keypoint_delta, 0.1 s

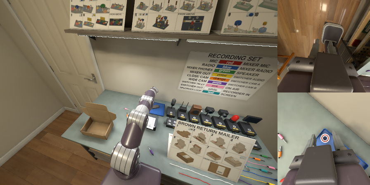R 72 715 762, -30 84 45, 84 0 55, 56. L -406 659 -185, 1 100 0, 31 0 95, 30. Base. Head -72 40. Camera 796, 0 64 77, 100 0 0

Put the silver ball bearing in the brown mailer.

R504522492505493514485493501 L500500500 B500500500 E501500
